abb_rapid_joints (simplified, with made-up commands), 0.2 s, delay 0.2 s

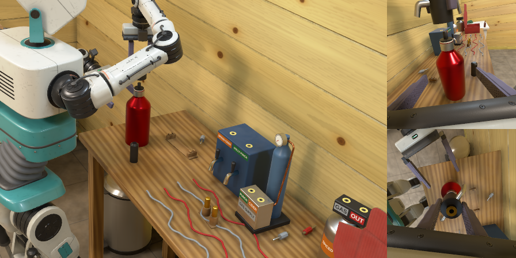R joints 111 13 -89 79 109 -100 -170, 466 -29 308, 0 0 -100, 84 -54 0, 52. L joints 58 56 -77 102 140 -39 -80, 457 48 157, 8 -94 -34, -100 -9 0, 128. Torso joints 372. Base. Camera -798 -1426 1131, 65 58 -49, 69 -72 9
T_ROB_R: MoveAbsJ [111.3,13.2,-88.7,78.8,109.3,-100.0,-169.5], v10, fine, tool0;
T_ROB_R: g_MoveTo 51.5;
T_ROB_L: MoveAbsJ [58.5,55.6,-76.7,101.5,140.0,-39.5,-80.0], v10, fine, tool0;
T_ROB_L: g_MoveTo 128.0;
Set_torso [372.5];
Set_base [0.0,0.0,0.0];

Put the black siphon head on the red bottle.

T_ROB_R: MoveAbsJ [111.3,12.9,-88.6,78.3,109.3,-100.3,-170.0], v10, fine, tool0;
T_ROB_R: g_MoveTo 36.6;
T_ROB_L: MoveAbsJ [58.6,54.8,-77.0,101.3,139.5,-38.9,-79.5], v20, fine, tool0;
